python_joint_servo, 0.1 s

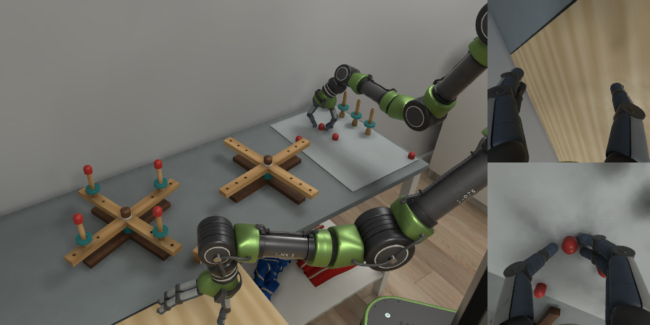R joints 40 18 74 30 -64 130, 534 -540 27, 0 0 -100, -100 -5 0, 32, tips 0 -25 146, 12 24 147, -12 24 147. L joints 23 34 68 0 -110 0, 673 471 135, 49 21 -85, -78 -33 -53, 126, tips 0 75 145, 12 -74 147, -12 -74 147. Torso joints 657. Base. Camera 398 1017 1033, 22 -76 -62, -96 -29 1
right.servo_j([0.704, 0.323, 1.288, 0.517, -1.117, 2.271])
right.gripper.move(0.032)
right.move_thumb(0.000, -0.025, 0.146)
right.move_index(0.012, 0.024, 0.147)
right.move_middle(-0.012, 0.024, 0.147)
left.servo_j([0.402, 0.591, 1.192, 0.000, -1.922, -0.005])
left.gripper.move(0.126)
left.move_thumb(0.000, 0.075, 0.145)
left.move_index(0.012, -0.074, 0.147)
left.move_middle(-0.012, -0.074, 0.147)
torso.move(0.657)
base.move(0.000, 0.000, 0.000)

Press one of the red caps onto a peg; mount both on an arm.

right.servo_j([0.704, 0.323, 1.287, 0.516, -1.115, 2.270])
right.gripper.move(0.030)
right.move_thumb(0.000, -0.021, 0.146)
right.move_index(0.012, 0.020, 0.147)
right.move_middle(-0.012, 0.020, 0.147)
